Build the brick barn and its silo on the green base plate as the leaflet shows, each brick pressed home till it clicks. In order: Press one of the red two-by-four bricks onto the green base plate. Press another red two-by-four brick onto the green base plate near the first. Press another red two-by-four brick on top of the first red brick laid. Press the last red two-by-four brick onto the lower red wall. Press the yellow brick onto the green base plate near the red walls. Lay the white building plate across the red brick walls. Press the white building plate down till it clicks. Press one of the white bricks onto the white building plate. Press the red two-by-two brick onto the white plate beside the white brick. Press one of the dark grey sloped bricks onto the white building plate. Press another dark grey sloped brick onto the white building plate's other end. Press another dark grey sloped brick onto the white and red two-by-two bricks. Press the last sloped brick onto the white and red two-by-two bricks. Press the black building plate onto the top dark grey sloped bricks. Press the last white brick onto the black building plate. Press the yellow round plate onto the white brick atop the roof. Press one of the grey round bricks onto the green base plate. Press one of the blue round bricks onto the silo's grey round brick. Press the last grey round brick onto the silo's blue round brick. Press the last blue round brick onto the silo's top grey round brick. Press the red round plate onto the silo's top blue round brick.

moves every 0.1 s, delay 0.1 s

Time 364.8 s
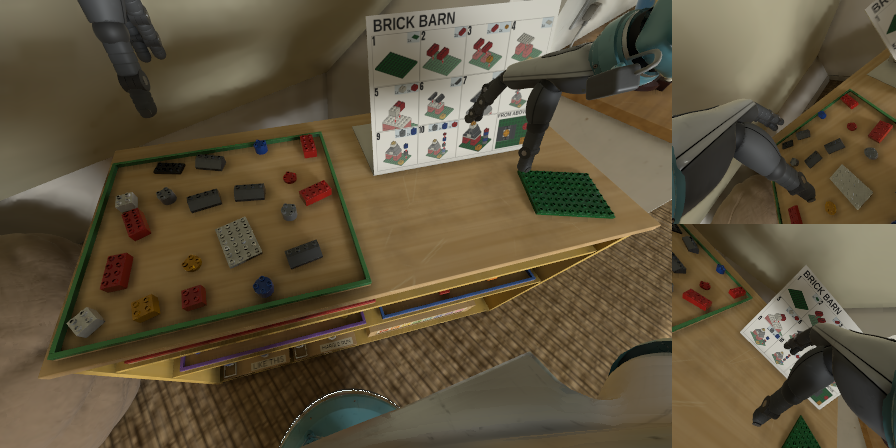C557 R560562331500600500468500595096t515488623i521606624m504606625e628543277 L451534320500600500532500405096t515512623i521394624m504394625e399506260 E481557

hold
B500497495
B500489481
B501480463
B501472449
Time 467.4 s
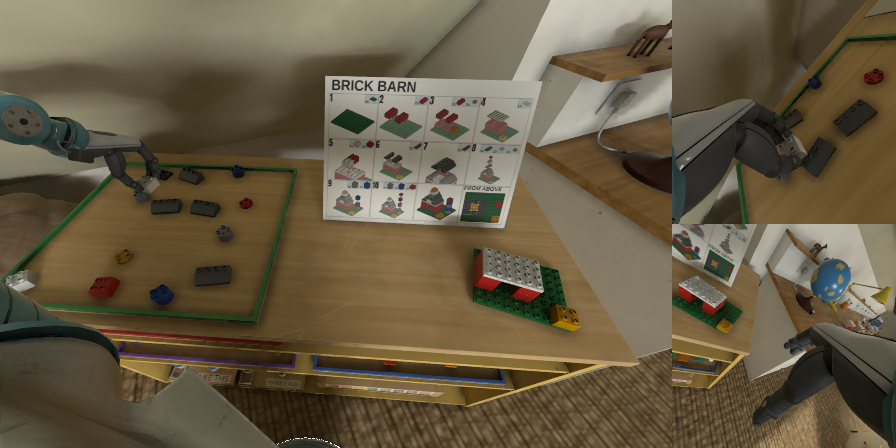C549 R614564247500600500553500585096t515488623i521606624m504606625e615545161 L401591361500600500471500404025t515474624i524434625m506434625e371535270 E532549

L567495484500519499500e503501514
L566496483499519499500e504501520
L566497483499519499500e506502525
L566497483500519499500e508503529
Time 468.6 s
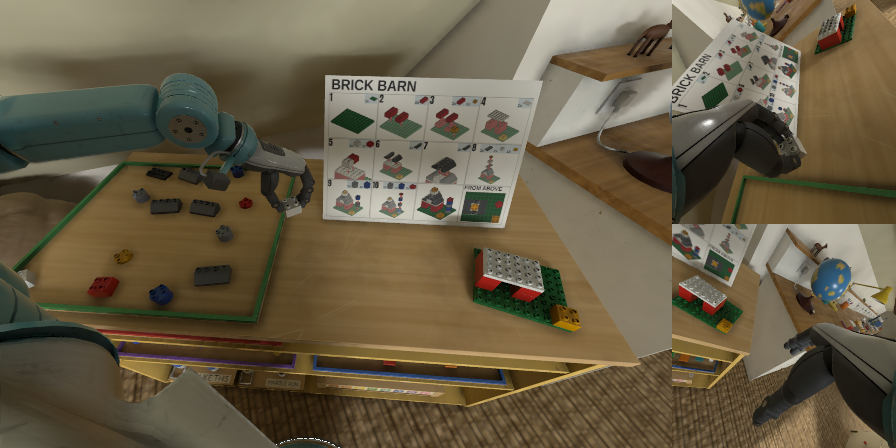C549 R614564247500600500553500585096t515488623i521606624m504606625e615545160 L485586339499600500409499458025t515474624i524434625m506434625e395539315 E532549

L565498481500518499500e553501538
L565499480500517499500
L565500480500517500500
L564500479500517500500
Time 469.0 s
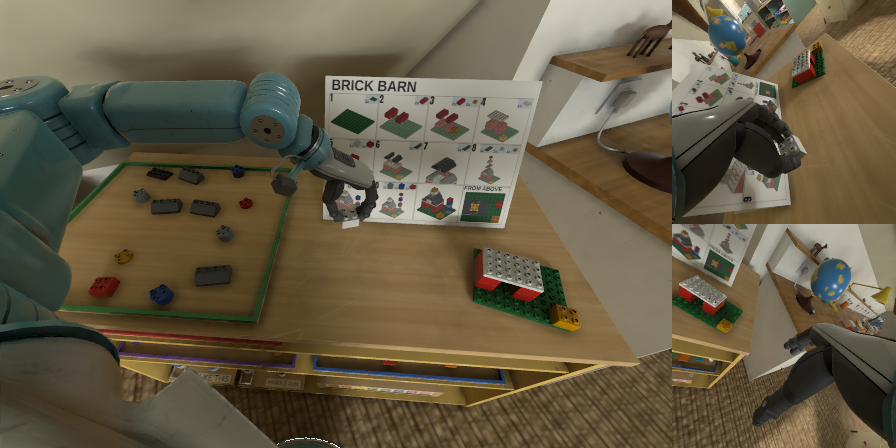C549 R614564247500600500553500585096t515488623i521606624m504606625e615545160 L513586330500600500402500483025t515474624i524434625m506433625e420540330 E532549

L564499479500517499500e565501515
L564500479500517499500e566500509
L564501479500517499500e567501503
L565502479500517499500
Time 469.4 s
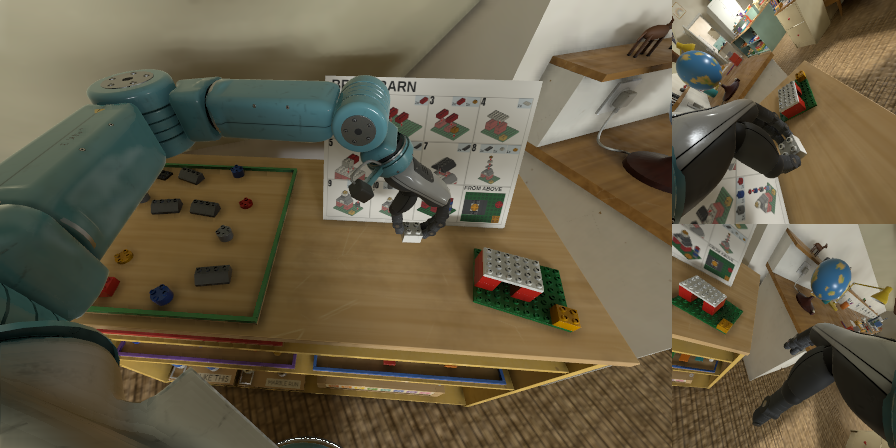C549 R614564247500600500553500585096t515488623i521606624m504606625e615545160 L540586322499600500400499508025t515474624i524433625m506433625e449540334 E532549

L564502480500516499500
L560504481500514499500
L554506483501511499500
L544509486501506499500
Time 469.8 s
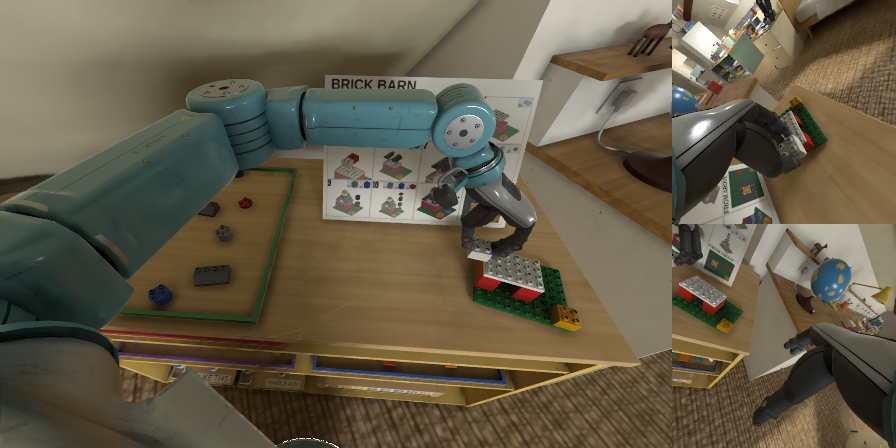C549 R614564247500600500553500585096t515488623i521606624m504606625e615545160 L567587313499600499405500530025t515474624i524433625m506433625e476543327 E532549

L534511490500503499500e533503482
L519513495
L507513499
L501509500
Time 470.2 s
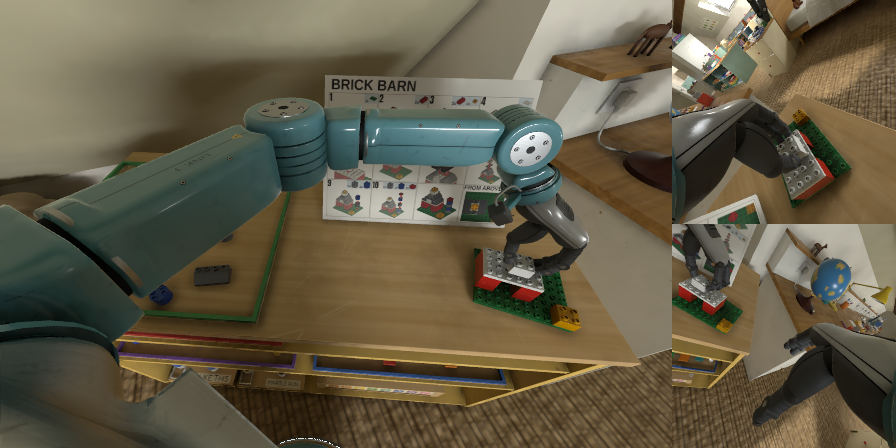C549 R614564247500600500553500585096t515488623i521606624m504606625e615545160 L579592309500600500406500534025t515474624i524433625m506433625e486545322 E532549

hold
L500500500
hold
hold
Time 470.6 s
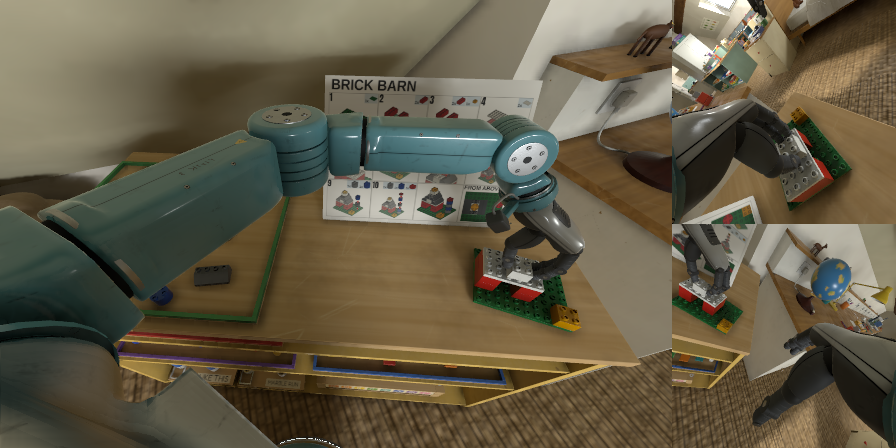C549 R614564247500600500553500585096t515488623i521606624m504606625e615545160 L579594309500600500406500534025t515474624i524433625m506433625e486546322 E532549

hold
Lt505467487i497518494
hold
hold
L500502500501499499500
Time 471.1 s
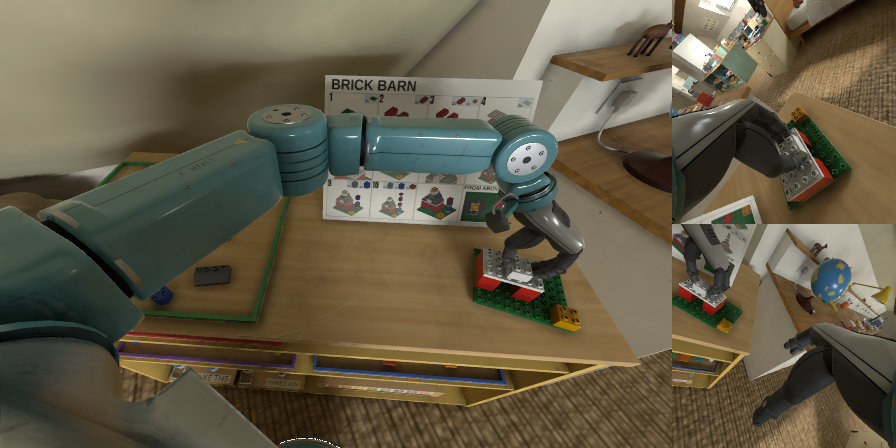C549 R614564247500600500553500585096t515488623i521606624m504606625e615545160 L579594309500600500406500534025t517474624i523433625m506434625e486546322 E532549

L499503499502498499500
L499503499
L500503500
L501503501
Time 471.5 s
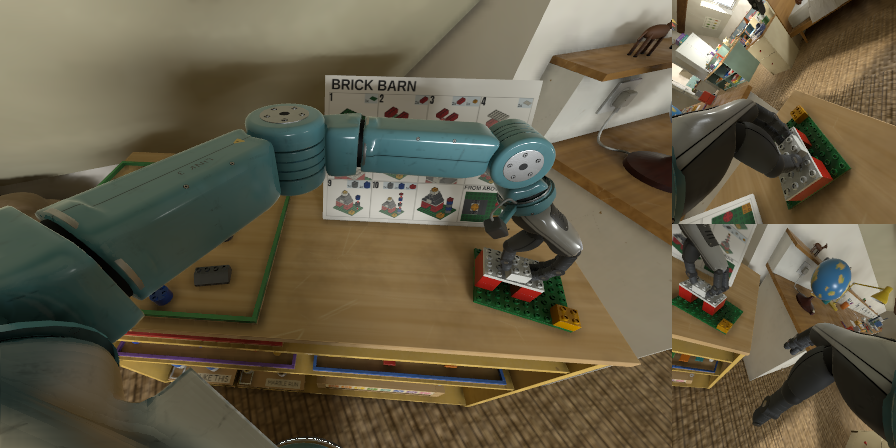C549 R614564247500600500553500585096t515488623i521606624m504606625e615545160 L579595309501600502405501533025t517474624i523433625m506434625e485546322 E532549

hold
L501502499t502466486
L501502499500501500500
L500505499
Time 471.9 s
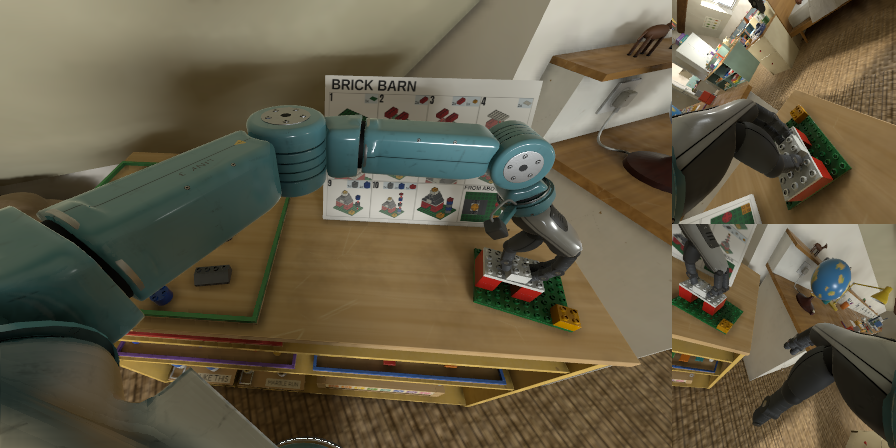C549 R614564247500600500553500585096t515488623i521606624m504606625e615545160 L579595309501600501406501533025t517474624i523433625m506434625e485546322 E532549

L499509500500500500500
L499512500
L499515500
L499515500
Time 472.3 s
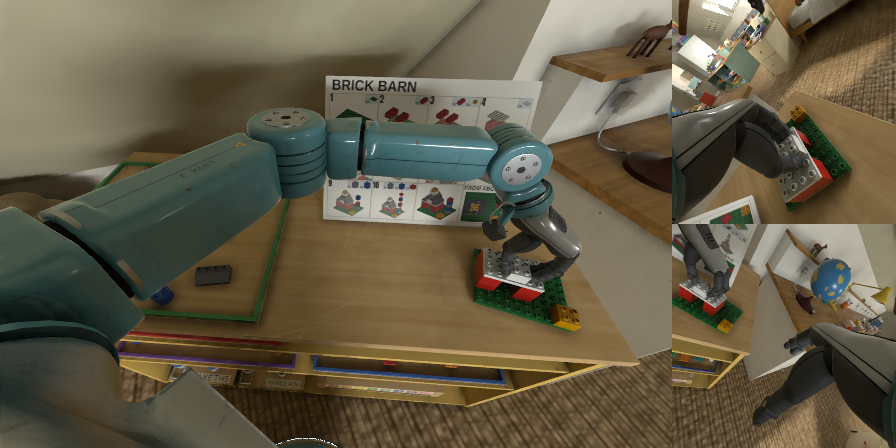C549 R614564247500600500553500585096t515488623i521606624m504606625e615545161 L580596309502600501406501533025t515474624i523434625m506434625e485547322 E532549

hold
L498512501
hold
L499511501t503474491i499513496m500512495
L499506501t501491498i500504499m500504499
L499501501t500501500i500499500m500499500
L499500501t500501500
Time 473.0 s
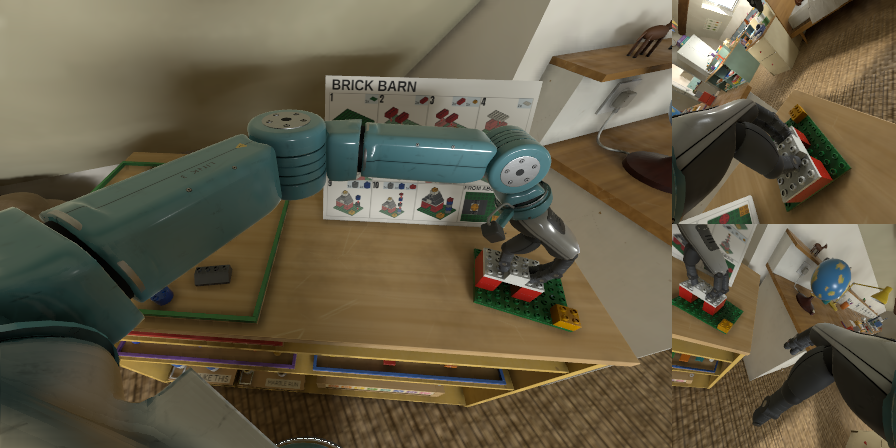C549 R614564247500600500553500585096t515488623i521606624m504606625e615545160 L579596309502600501406501533026t515475624i523433625m506433625e485547322 E532549

Lt500502500i499499500m500499500
L500500500t500502500i500498500m500498500
L500498500t500504500i500496500m500496500
L500490500t500508500i500491500m500492500
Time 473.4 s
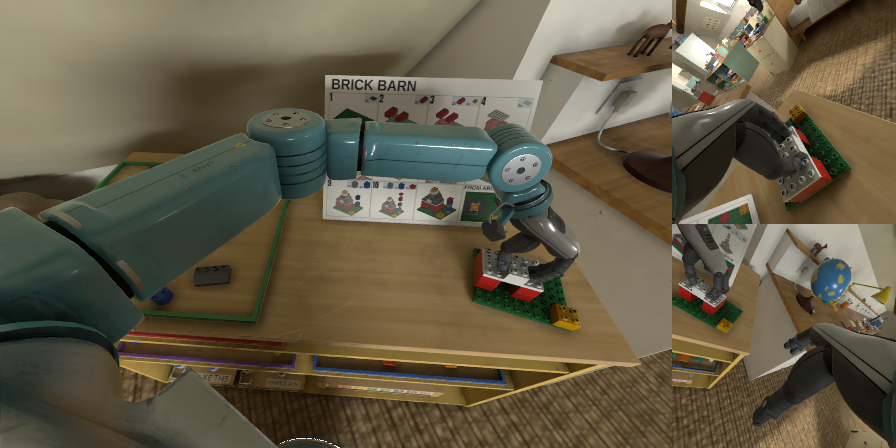C549 R614564247500600500553500585096t515488623i521606624m504606625e615545160 L579596309501600501406501533032t515478624i523430625m506430625e485547322 E532549

L497481500498500501500t500506500i500494500
L484479501t500503500m500496500
L467482502499499501500i501499500e470488517
L449487505500498500500e451489523
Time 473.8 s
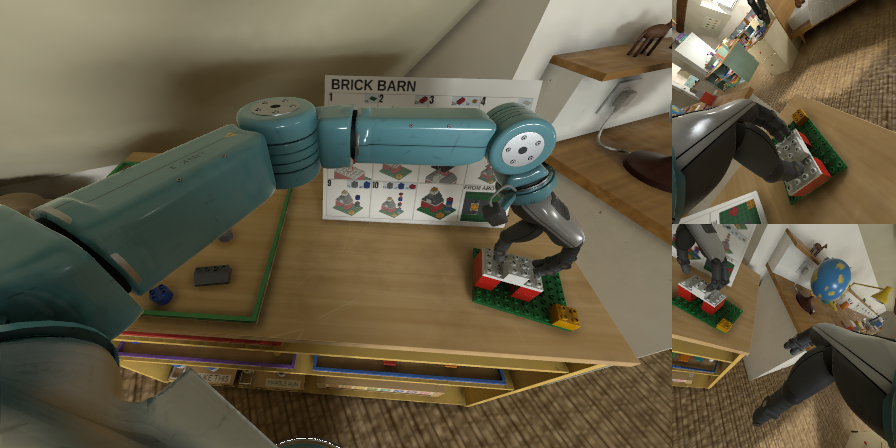C549 R614564247500600500553500585096t515488623i521606624m504606625e615545160 L572588310500600500405500532044t515483624i523424625m506424625e479543326 E532549

L438492506t500499500e439494522
L432496508500499500500e434498518
L431498509e433499511
L432500510499499501500
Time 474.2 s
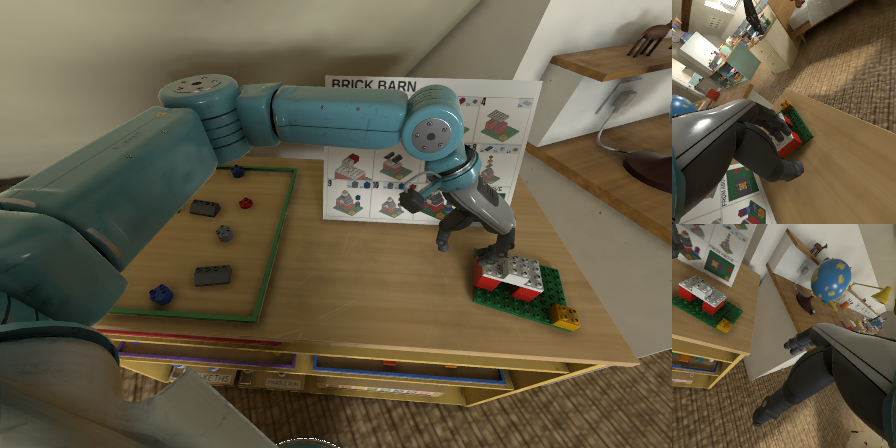C549 R614564247500600500553500585096t515488623i521606624m504606625e615545160 L544585313501600501405501530044t515483624i524424625m506424625e451541334 E532549

L432500511
L432501512
L432502512500499501500
L432503512e433496477
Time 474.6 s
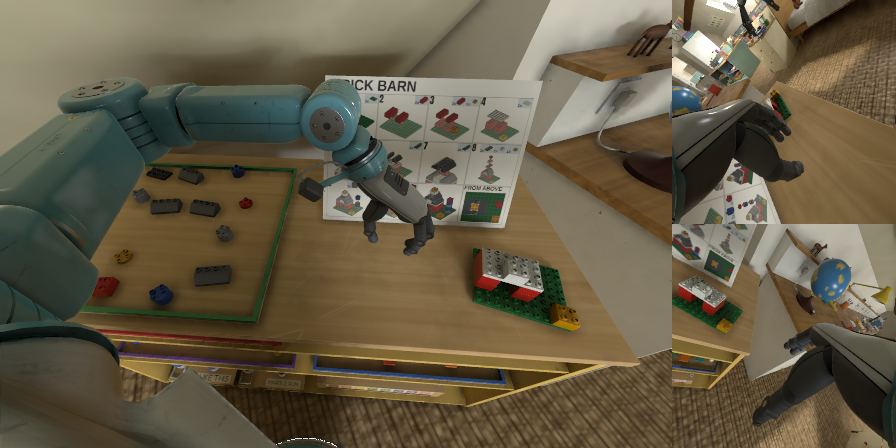C549 R614564247500600500553500585096t515488623i521606624m504606625e615545160 L516586318501600500404501529043t515483624i524424625m506424625e422542330 E532549

L432503512499498501500
L432503512499498501500
L431503510500497501500
L431503507500496501500
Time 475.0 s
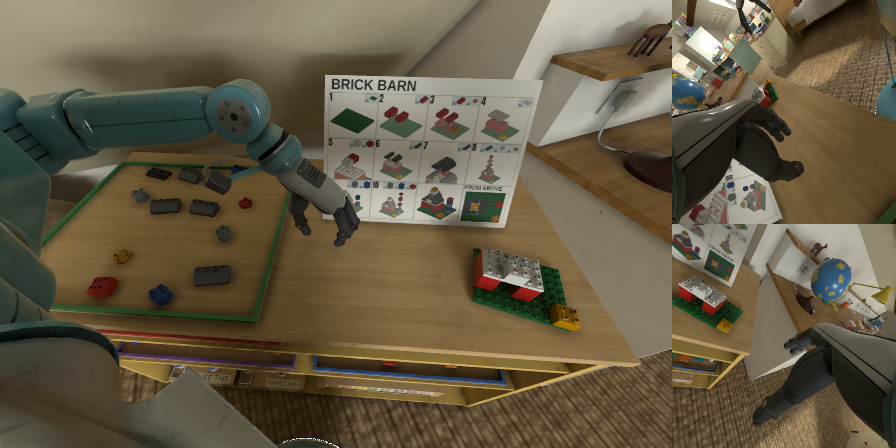C549 R614564247500600500553500585096t515488623i521606624m504606625e615545160 L487587322501600500403501526043t515483624i524424625m506424625e395540314 E532549

L431504505500495501500
L431504503499494501500
L431504499499494501500e466489439
L432504495500493501500e472491436
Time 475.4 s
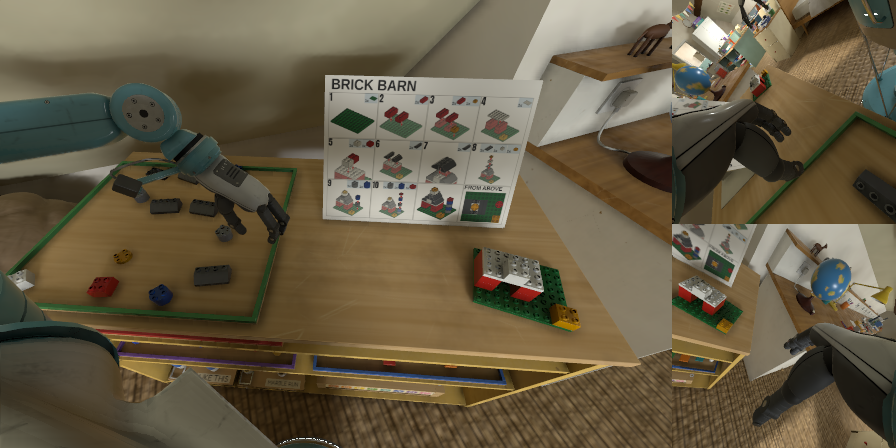C549 R614564247500600500553500585096t515488623i521606624m504606625e615545160 L457588323500600500402500517043t515483624i524424625m506424625e377534289 E532549

L433505492500493500500e480492437
L433505489500493501500e487493440
L433506486500492501500e493496442
L434506483500492501500
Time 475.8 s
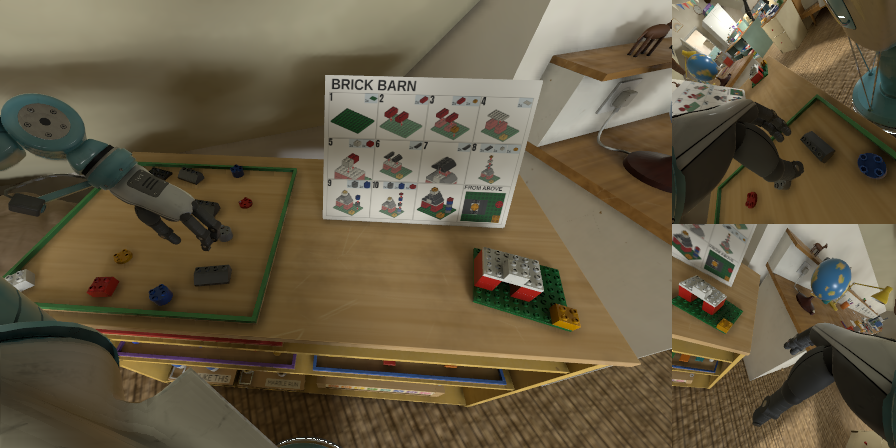C549 R614564247500600500553500585096t515488623i521606624m504606625e615545160 L429590318501600500400501506043t515483624i524424625m506424625e370532262 E532549

L435507482499493501500
L439509482499494501500
L444510484500495501500
L453510487500497501500
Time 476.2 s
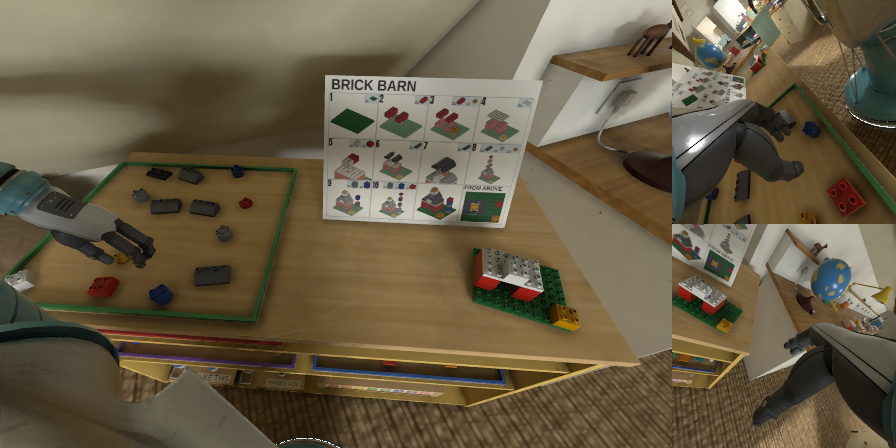C549 R614564247500600500553500585096t515488623i521606624m504606625e615545160 L403594310501600500400501497043t515483624i524424625m506424625e371532245 E532549

L463510491499498501500
L475510495
L485510498
hold
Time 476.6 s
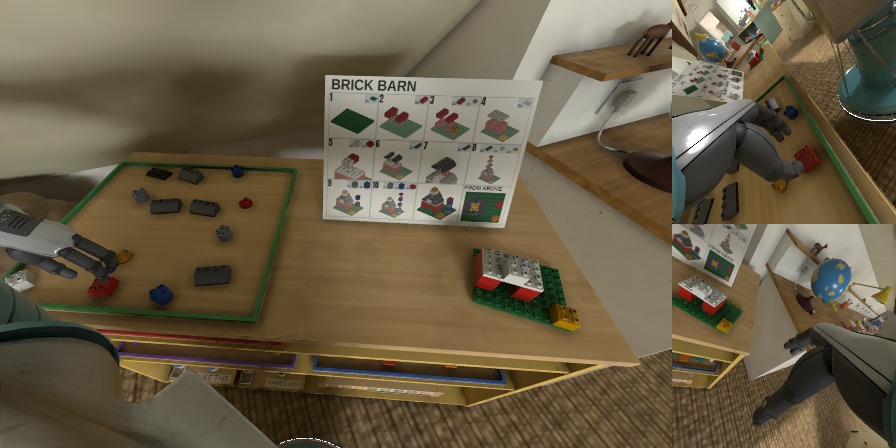C549 R614564247500600500553500585096t515488623i521606624m504606625e615545160 L391598308500600500400500495043t515483624i524424625m506424625e372533243 E532549

L499502500
L500500500
hold
hold
L500505500
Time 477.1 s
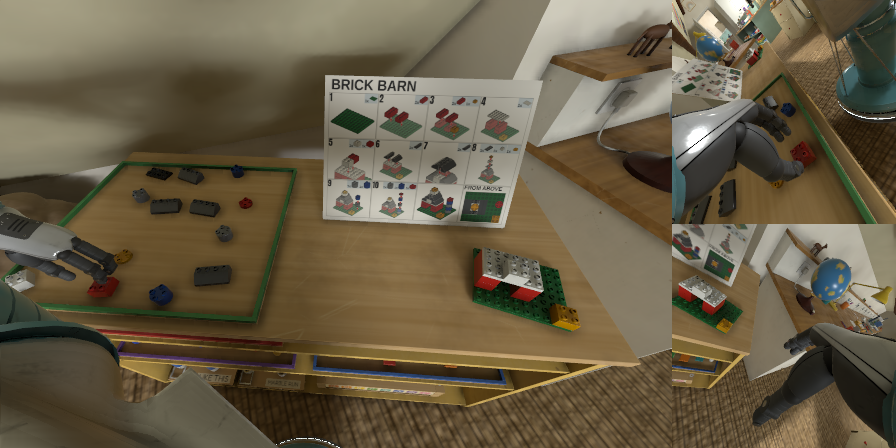C549 R614564247500600500553500585096t515488623i521606624m504606625e615545160 L391598308500600500400500495043t515483624i524424625m506424625e372533243 E532549

L501511500500501500500
L501514501
L500515501
L500513500
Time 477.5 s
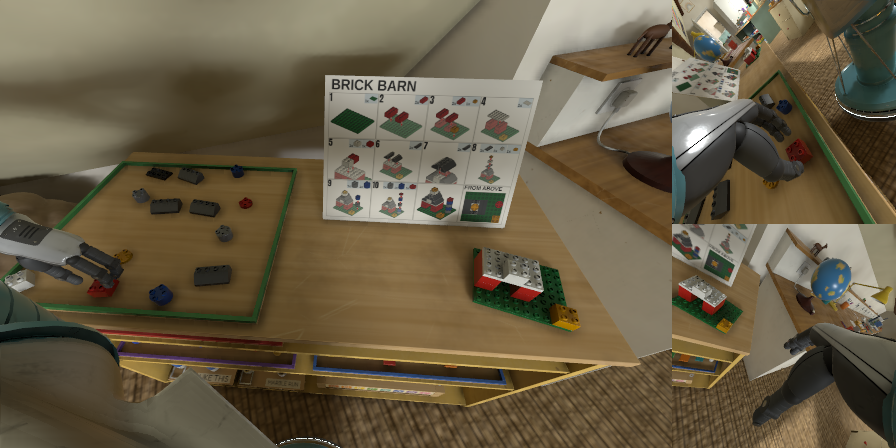C549 R614564247500600500553500585096t515488623i521606624m504606625e615545160 L391604308500600500400500496043t515483624i524424625m506424625e371535244 E532549

L500510499t500498500i500502500m500502500
L500507500t500495500i500505500m500505500
L500504500
Lt500496500i500504500m500505500
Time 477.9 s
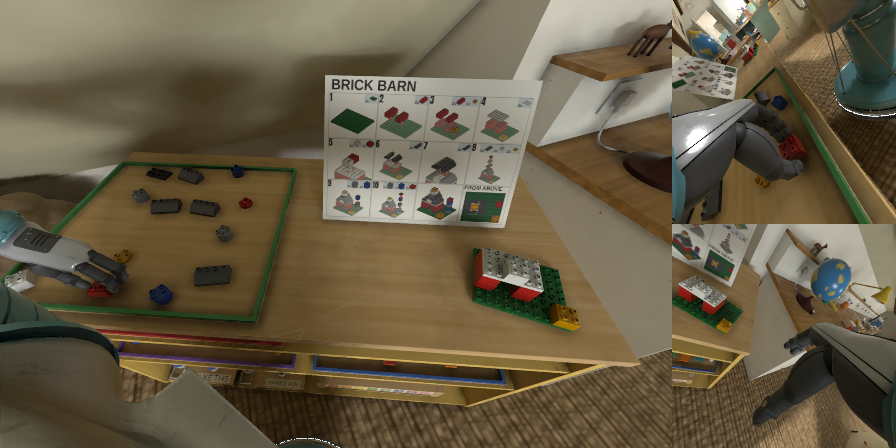C549 R614564247500600500553500585096t515488623i521606624m504606625e615545160 L391607308500600499400500496036t515479624i524428625m506428625e371536245 E532549

Lt500497500i500504500m500505500
L500500500t500497500i500504500m500505500
Lt500497500i500504500m500505500
Lt500501500i500504500m500502500
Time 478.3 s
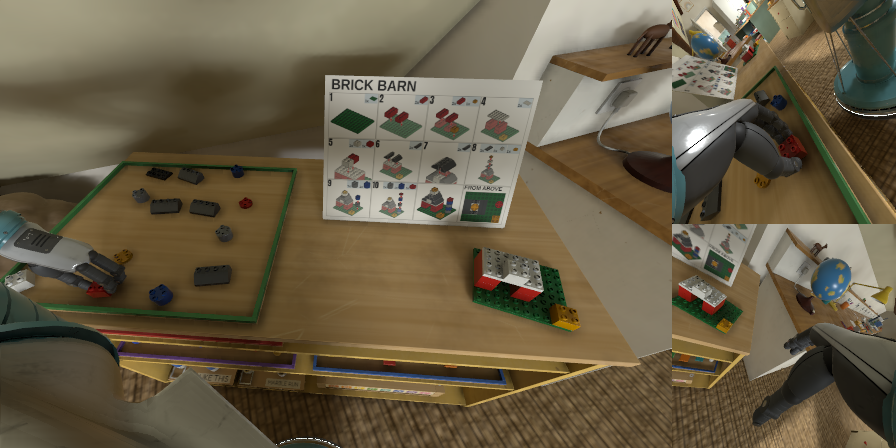C549 R614564247500600500553500585096t515488623i521606624m504606625e615545160 L391607308500600500400500496029t515477624i524432625m506433625e371536245 E532549

Lt500499500i499500500
Lt501486497i499505499m500506498
Lt502473492i498510497m499511495
L500499500t503466487i498516495m499516493
L500490500t503468488
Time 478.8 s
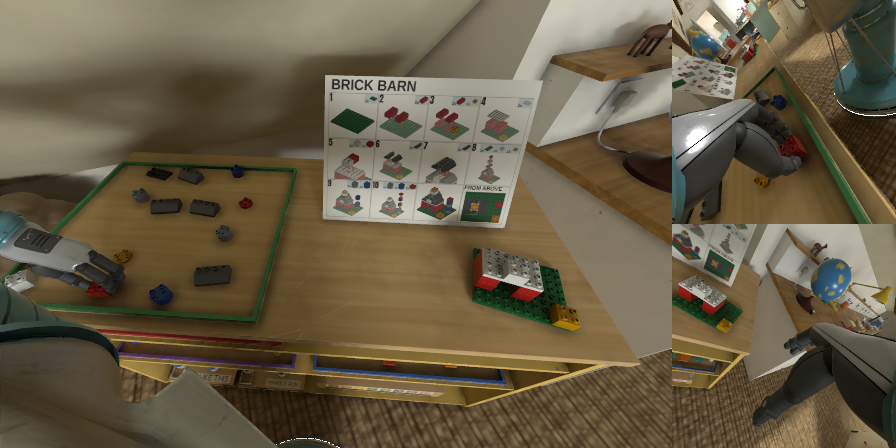C549 R614564247500600500553500585096t515488623i521606624m504606625e615545160 L391607308500600500400500496026t516474624i523433625m506434625e371536245 E532549

L503481501t503468488i498518494m499517493
L516478503
L531480506500501500500
L547484511500503500500e498498511
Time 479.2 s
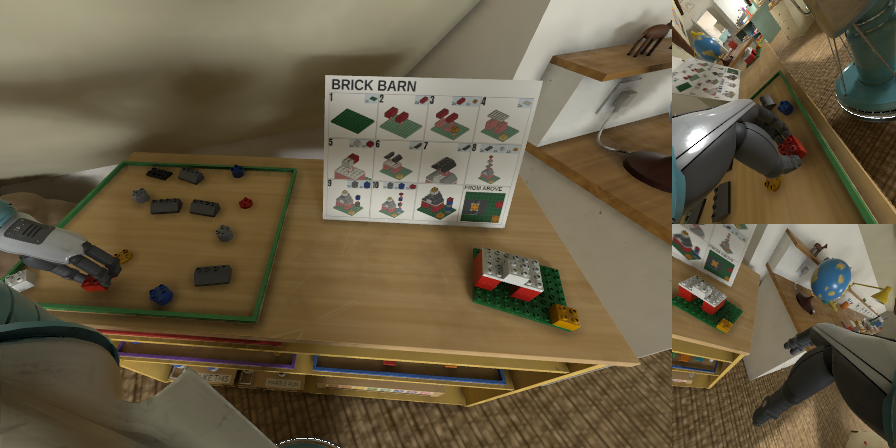C549 R614564247500600500553500585096t515488623i521606624m504606625e615545160 L395600309500600500400500496025t516474624i523433625m505434625e371533244 E532549

L558487514500505500500
L563489516500506499500
L564490517500507499500
L564491517500507499500
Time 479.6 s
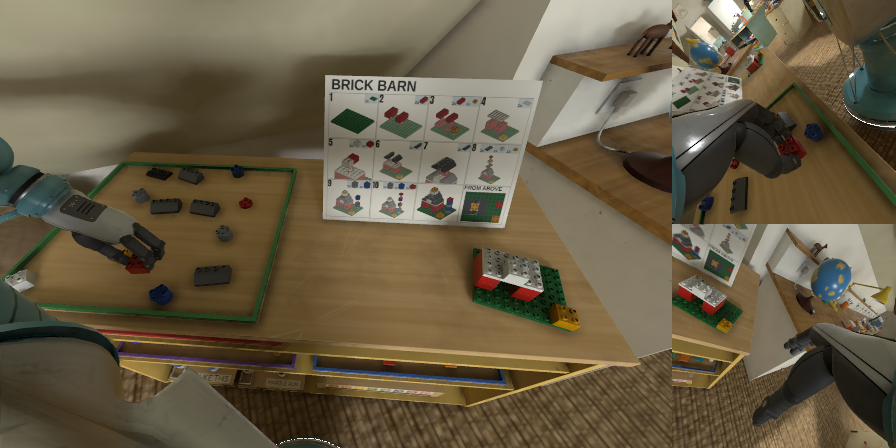C549 R614564247500600500553500585096t515488623i521606624m504606625e615545160 L420594315499600500400500504025t516474624i523433625m505434625e370532258 E532549

L565493516500507499500
L565494514501507499500
L566493512501507499500
L566493510500507499500t502467487
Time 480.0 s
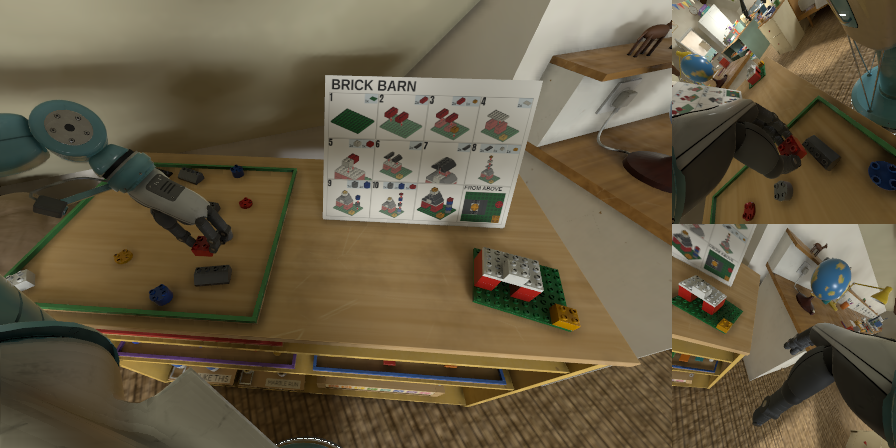C549 R614564247500600500553500585096t515488623i521606624m504606625e615545160 L447591321500600500401500514025t516474624i523433625m505434625e374534283 E532549

L566494508500506499500
L566495506500505500500
L567495504501505500500
L567495501501505499500e549508551
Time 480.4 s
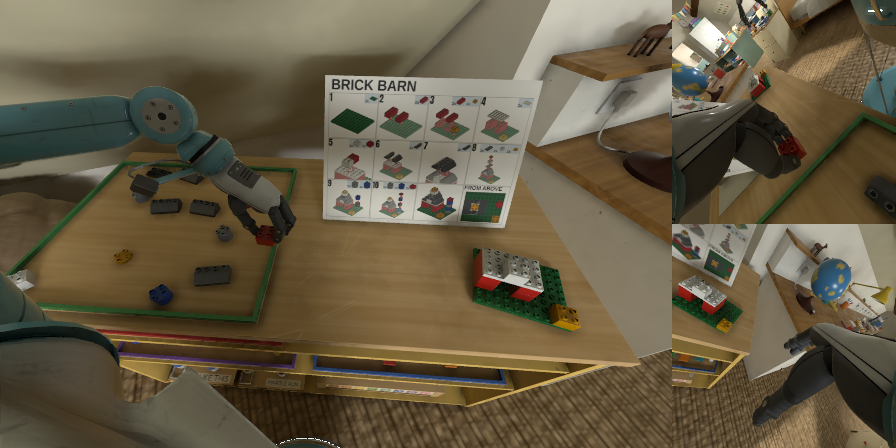C549 R614564247500600500553500585096t515488623i521606624m504606625e615545160 L476589324499600499403499523025t515474624i523433625m505434625e390539310 E532549

L566495499500504499500e553504545
L566495497500503499500e559502540
L567496496500502500500
L567496495501502499500
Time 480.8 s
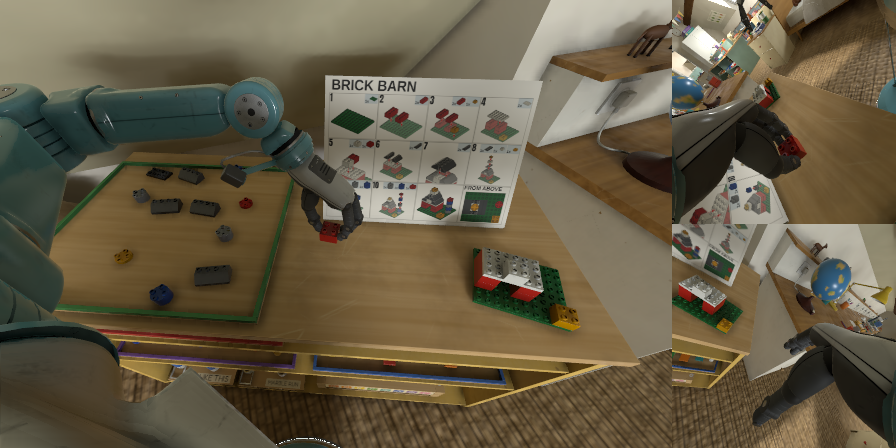C549 R614564247500600500553500585096t515488623i521606624m504606625e615545160 L504586324499600499404500529025t515474624i523433625m505434625e415540327 E532549

L566496494501502499500
L566497493e565498513
L566497494e565496507
L566498494500501499500e565497501
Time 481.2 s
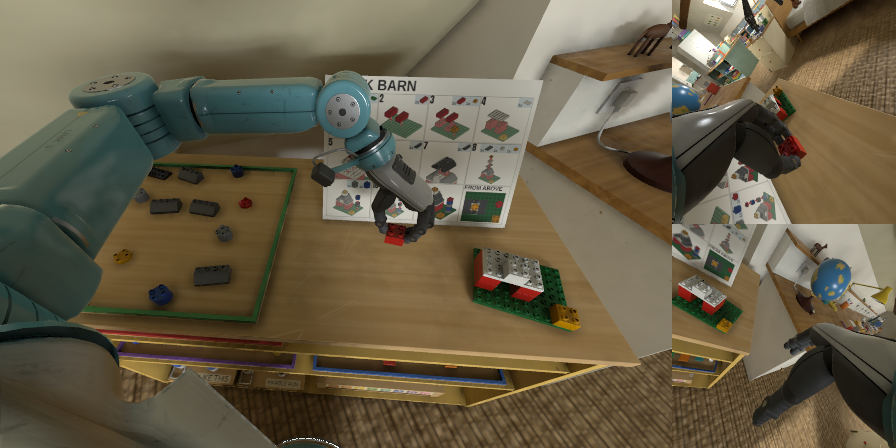C549 R614564247500600500553500585096t515488623i521606624m504606625e615545160 L533585321499600499405500531025t515474624i523433625m505434625e444540334 E532549

L566499495t501468487
L566500496501501499500
L564501496501502499500
L558504498
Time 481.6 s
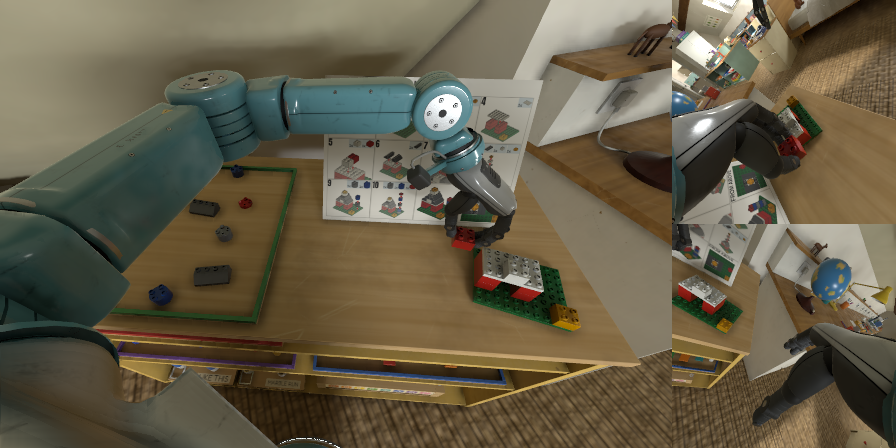C549 R614564247500600500553500585096t515488623i521606624m504606625e615545160 L561584318500600499406500533025t514474624i523434625m505434625e472541329 E532549

L549507500
L535512501
L522518502
L510519503e511506492
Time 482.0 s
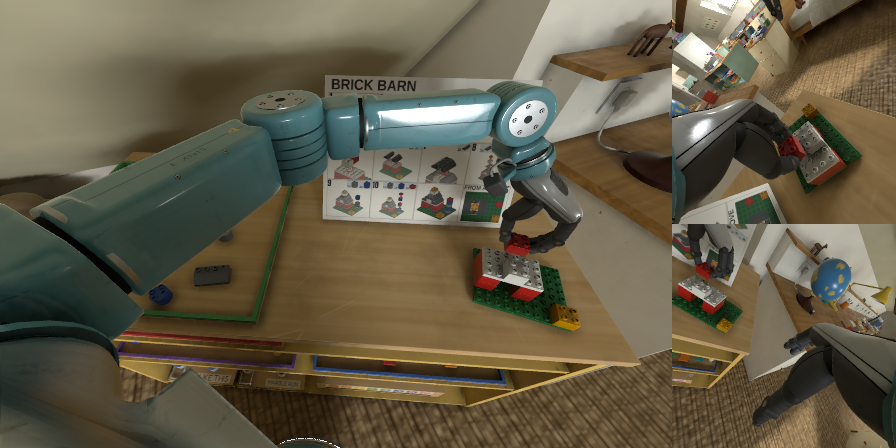C549 R614564247500600500553500585096t515488623i521606624m504606625e615545160 L580588317500600499406500534025t513474624i523434625m505434625e488543320 E532549

L503516502
L500508501t504467488i499516495
hold
hold
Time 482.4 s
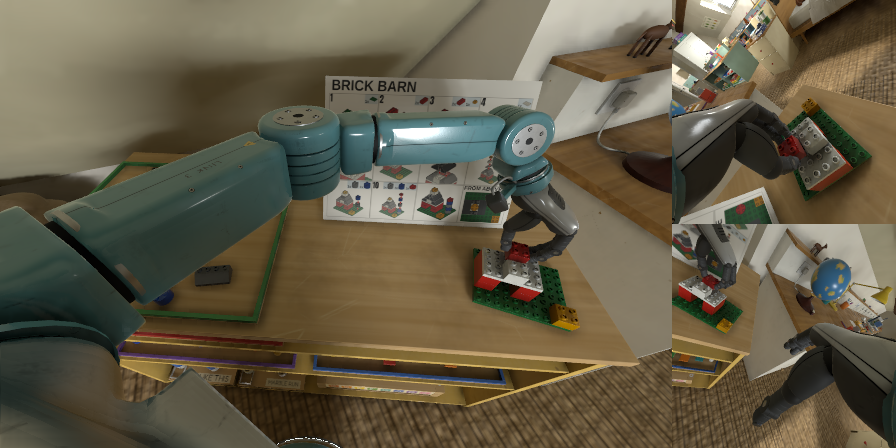C549 R614565247500600500553500585096t515488623i521606624m504606625e615545160 L582594318500600500406500534025t513474624i523434625m505434625e489545320 E532549

hold
hold
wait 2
L499502499
L498504497
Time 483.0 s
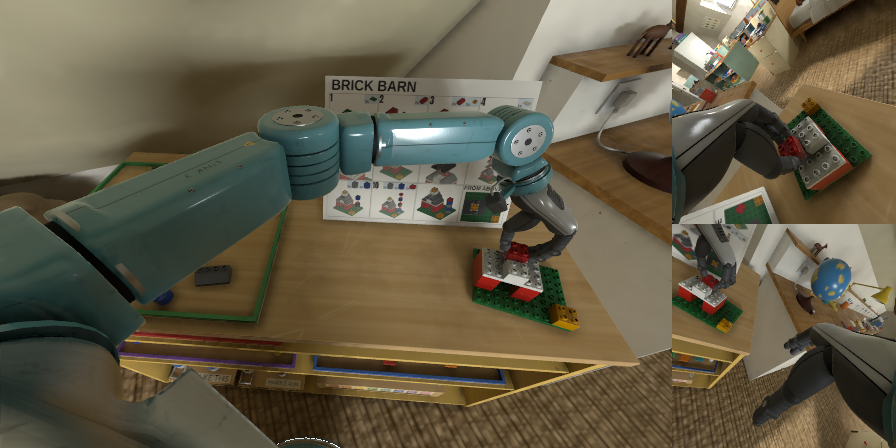C549 R614564247500600500553500585096t515488623i521606624m504606625e615545160 L582594318500600500406500534025t513474624i524434625m505434625e489545320 E532549

L498505497
L500504499
L501502501500499500500t505467488
hold
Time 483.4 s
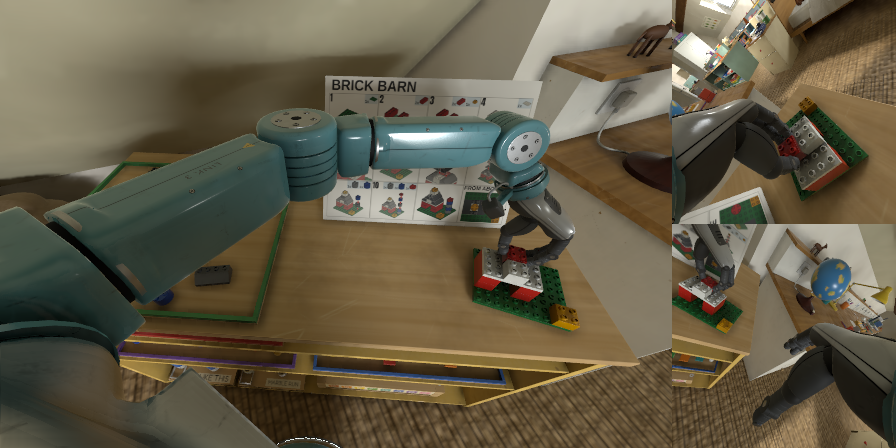C549 R614564247500600500553500585096t515488623i521606624m504606625e615545160 L582595317500600500406500533025t513475624i524434625m505434625e489546320 E532549

L501502500
L501502499500501500500
L500506499
L499509500500500500500
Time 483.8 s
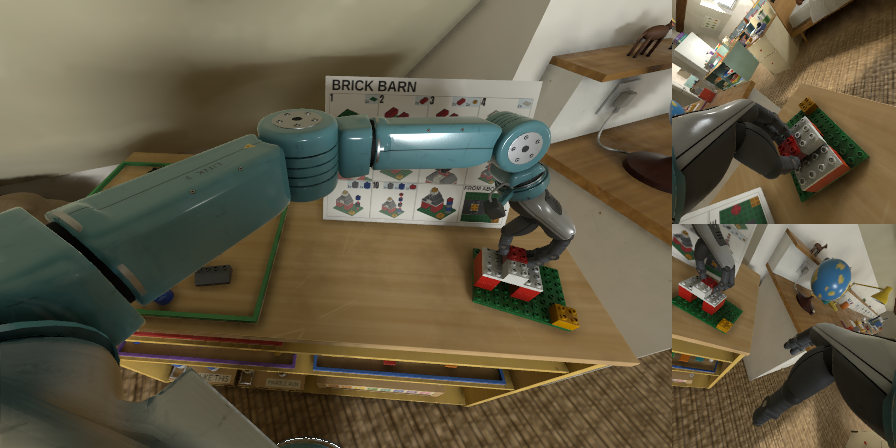C549 R614564247500600500553500585096t515488623i521606624m504606625e615545160 L582596317501600500406501534025t514475624i524434625m505434625e489546320 E532549

L499512500
L499514500
L499512500
hold
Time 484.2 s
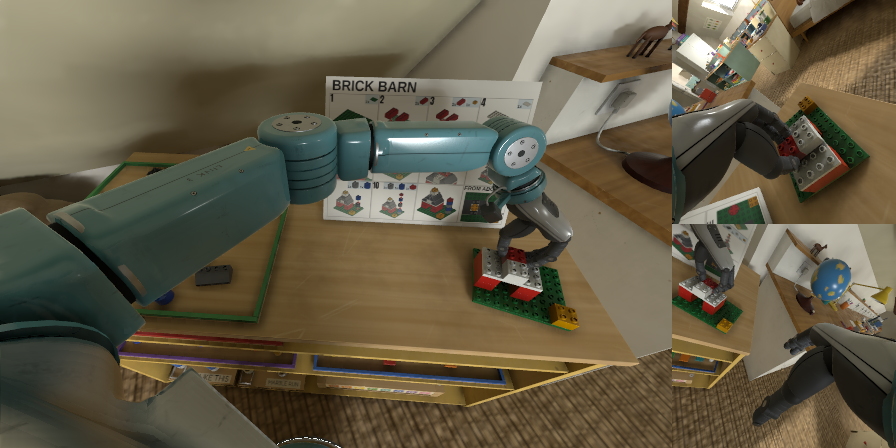C549 R614565247500600500553500585096t515488623i521606624m504606625e615545161 L582597317501600500406501533025t513475624i524434625m505434625e489547320 E532549

hold
L499506500t502482495i499508498m500508497
L500501500t500499500i500500501m500501500
L500500500t500501500i500499500m500499500
Lt500501500i500499500m500499500
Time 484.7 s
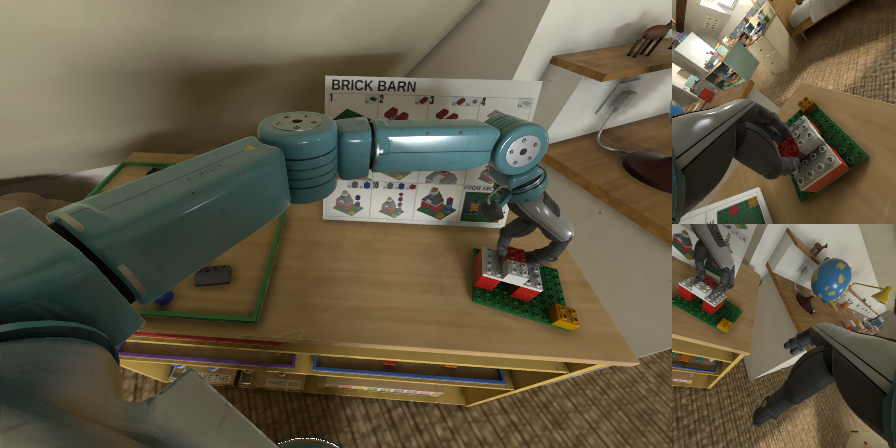C549 R614564247500600500553500585096t515488623i521606624m504606625e615545160 L582596317500600500406500533029t513477624i524433626m505433625e489547320 E532549

Lt500501500i500498500m500498500
L500499501i500499500m500499500
L500490501t501506500i500493500m500493500
L497481501500499500500t501511500i500488500m500488500
L485477505500497500500t501514500i500484500m501484500
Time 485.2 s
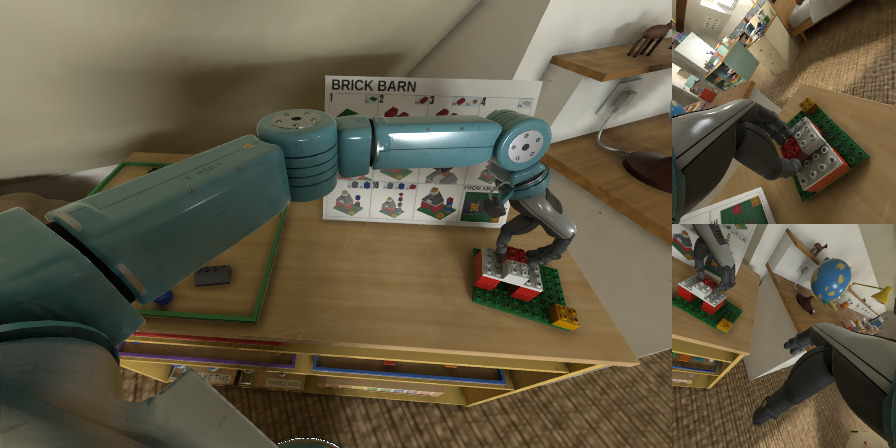C549 R614564247500600500553500585096t515488623i521606624m504606625e615545160 L581592317500600500406500533041t514482624i524426626m505426625e488545320 E532549

L471478512500492501500t501516500i500482500m501483500e467483521
L455481518500482500500t501512500m501487500e449479528
L444486519500474500500
L439489520499469500500
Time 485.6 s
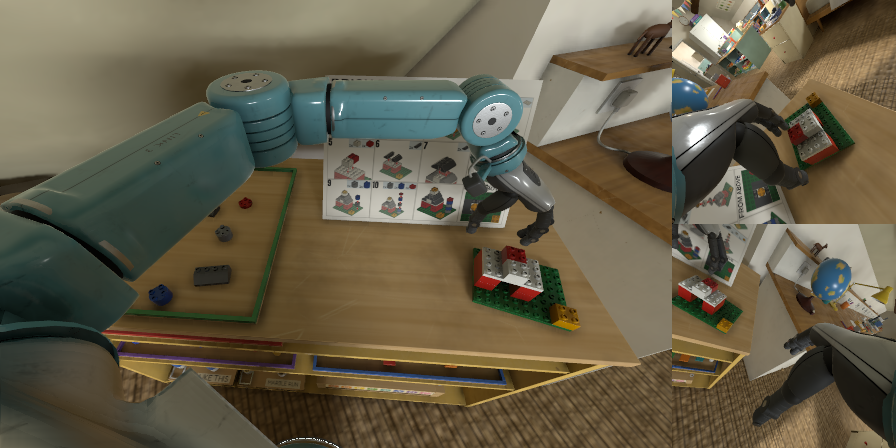C549 R614564247500600500553500585096t515488623i521606624m504606625e615545160 L563584324500600501400500509074t515497624i524408626m506408625e468537331 E532549

L439491519499467500500
L438493519499466501500
L438495519499466501500e446489500
L438496519499467501500
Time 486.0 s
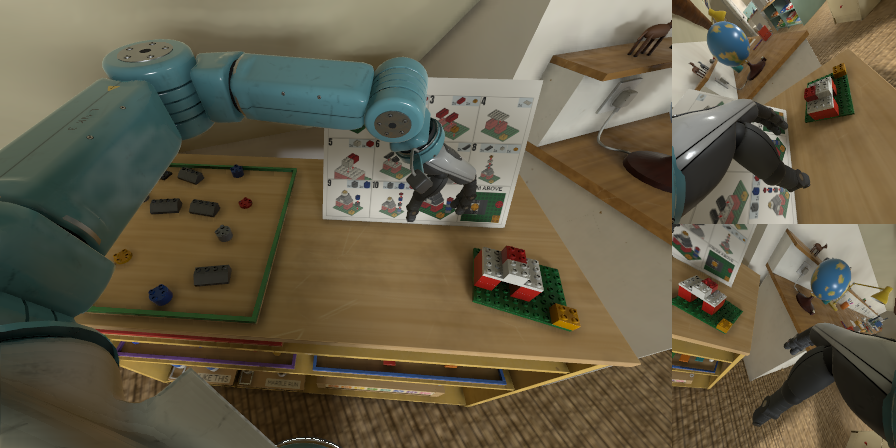C549 R614564247500600500553500585096t515488623i521606624m504606625e615545160 L537581332501600500408501461075t515499624i524408626m506408625e442532334 E532549

L438497519500467501500
L437500520500467501500
L437500521499468501500
L438501522499468501500e457499485
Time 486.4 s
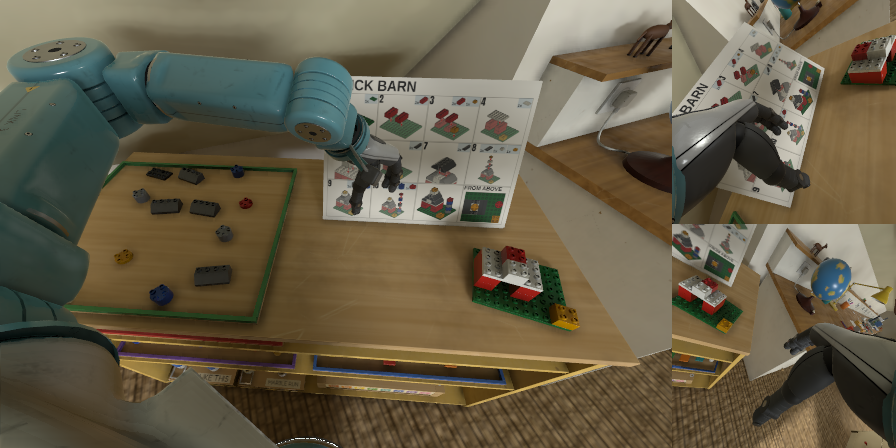C549 R614564247500600500553500585096t515488623i521606624m504606625e615545160 L510580341501600500436501423075t515499624i524408626m506408625e421532329 E532549

L438502523500469501500
L439504524500469501500
L439505525499469501500
L440506526499470501500
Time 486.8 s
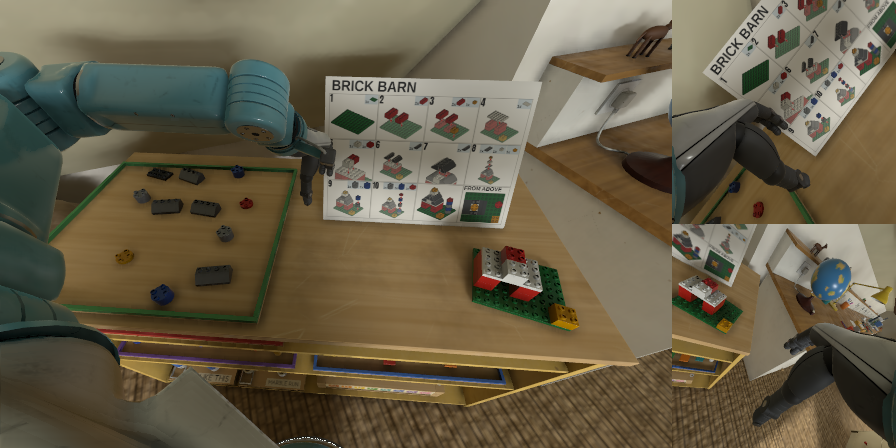C549 R614565247500600500553500585096t515488623i521606624m504606625e615546160 L484582351501600500477500403075t515499624i524408626m506408625e404534321 E532549

L440506527500470501500
L441508528500470501500
L441508529500471501500
L442509529500471501500
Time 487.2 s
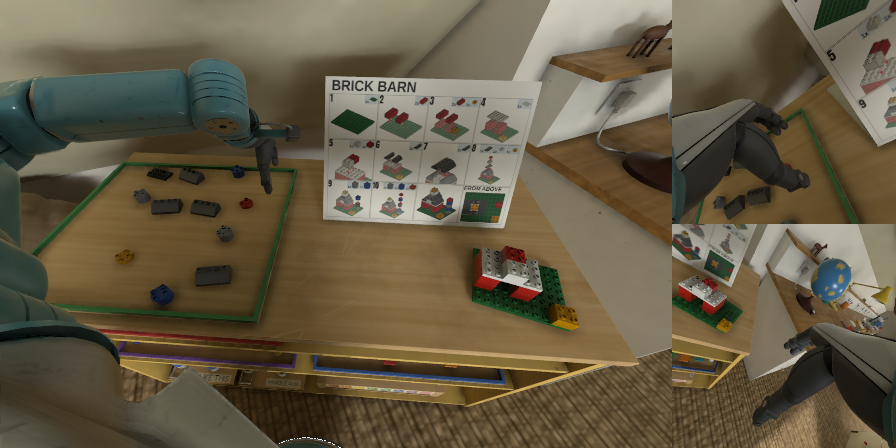C549 R614565247500600500553500585096t515488623i521606624m504606625e615546160 L458585363501600500521500402075t515499624i524408626m506408625e394537313 E532549

L442510529500470501500
L443511530500470501500
L443511530500470501500
L443513529500470501500
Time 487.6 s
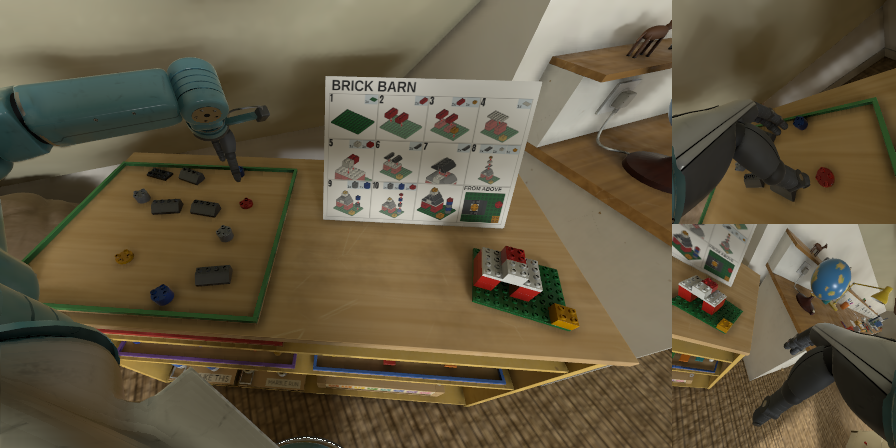C549 R614565247500600500553500585096t515488623i521606624m504606625e615546160 L434589375500600499562499421075t515499624i524408626m506408625e391538310 E532549

L444514528501471501500
L448514526501473501500e506500507
L453514524501476500500e508499508
L462514520501484500500
